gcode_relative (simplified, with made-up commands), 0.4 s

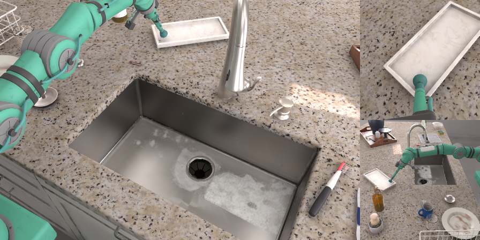R 995 28 290, 53 1 -85, 0 -100 -1, 40. Camera 59 -529 1019, 58 30 -76, 46 -89 0

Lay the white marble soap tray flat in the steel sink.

G91 G1 X-0.2 Y-1.0 Z-8.1
